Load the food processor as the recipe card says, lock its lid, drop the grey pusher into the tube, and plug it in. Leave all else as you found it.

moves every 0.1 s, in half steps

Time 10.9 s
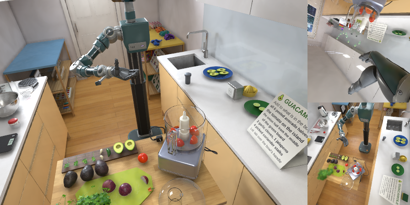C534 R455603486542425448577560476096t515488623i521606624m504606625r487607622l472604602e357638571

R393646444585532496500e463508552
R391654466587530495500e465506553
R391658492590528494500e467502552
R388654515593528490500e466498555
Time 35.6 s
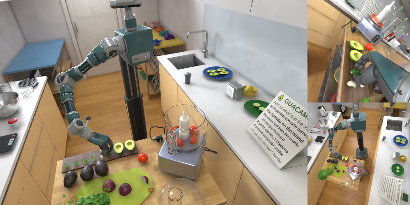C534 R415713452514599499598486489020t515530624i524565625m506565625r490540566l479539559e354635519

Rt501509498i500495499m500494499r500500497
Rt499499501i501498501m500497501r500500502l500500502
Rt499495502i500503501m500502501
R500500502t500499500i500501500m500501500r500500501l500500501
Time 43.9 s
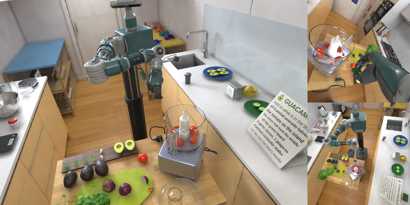C534 R498638472500600499480499402013t515534623i523562625m506563625r490542556l478542551e429591464

R605452477502508502500e583390526
R599474445500506500500e572406532
R594490423498506498500e568444531
R594496415498504498500e571486524
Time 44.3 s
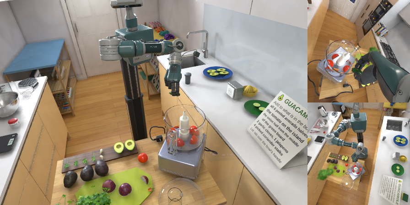C534 R517632464500600500475500403013t515534623i523562625m506563625r490542556l478542551e446572470

R588500420500504500500
R580502428500504500500
R565502445498504498500
R544502462
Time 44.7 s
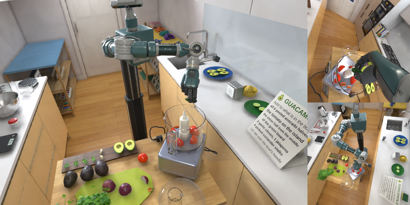C534 R537631446500600501471501404013t515534623i523562625m506563625r490542556l478542551e461575475

R523502479
R510502492
hold
hold
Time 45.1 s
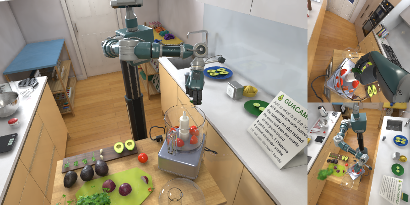C534 R540631442500600500471500404013t515534623i523562625m506563625r490542556l478542551e464577476

hold
Rt499510497i499495498m500493497r500501500
hold
hold
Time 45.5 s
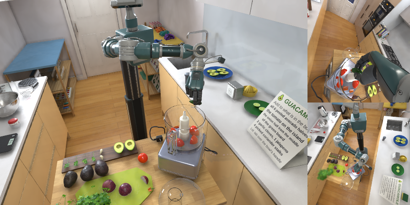C534 R540631442500600500471500404013t515534623i523561625m506562625r490542556l478542551e464577476

R500500504
R500500506
R500500506
hold
hold
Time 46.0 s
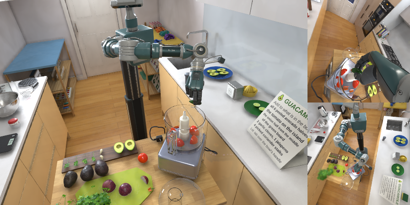C534 R540632442500600500471500404013t514534623i523561625m506562625r490543556l478542551e464577476

R502520494500498500500
R505540484500494500500
R505558486500494500500
R504568492
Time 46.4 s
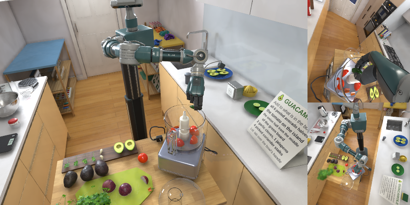C534 R540637440500600500473500404013t514534623i523561625m506562625r490543556l478542551e465581475

R502572500
R502568504
R502552506
R500536504500498500500
